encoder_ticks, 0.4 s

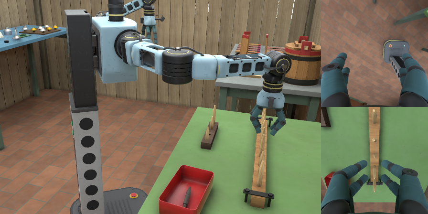R joints 96 83 -95 78 91 -90 31, 435 -555 180, 0 1 -100, 82 -58 0, 28, tips 18 -22 131, 19 22 131, -19 22 131, -19 -22 131. L joints -61 82 90 126 104 -116 121, 308 396 306, 0 0 -100, 0 -100 0, 112, tips 19 66 131, 19 -66 131, -19 -66 131, -19 66 131. Torso joints 680. Base. Camera -198 -1351 642, 29 88 -38, 95 -31 1
3140,2992,963,2941,3085,1020,2399,28,18,-22,131,19,22,131,-19,22,131,-19,-22,131,1358,2976,3070,3479,3237,732,3422,112,19,66,131,19,-66,131,-19,-66,131,-19,66,131,680,0,0,2048

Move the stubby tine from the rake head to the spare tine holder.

3035,2990,917,2910,3106,1166,2367,28,18,-22,131,19,22,131,-19,22,131,-19,-23,131,1358,2977,3069,3479,3236,733,3422,112,19,66,131,19,-66,131,-19,-66,131,-19,66,131,680,0,0,2048
